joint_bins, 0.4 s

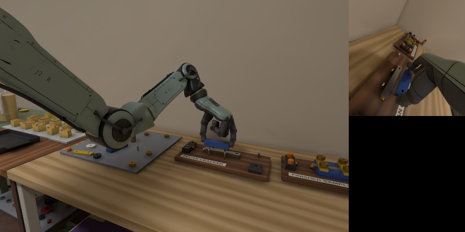R joints 12 40 76 -37 -104 65, 698 -256 92, 0 0 -100, -1 -100 0, 57, tips 20 4 149, 19 108 150, 8 54 76, -13 52 67. Torso joints 617. Base. Camera -17 -432 362, 87 43 -24, 44 -90 0

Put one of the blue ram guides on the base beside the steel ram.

128 127 127 128 130 129 93 128 128 128 128 128 128 128 128 128 128 128 128 128 128 128 128
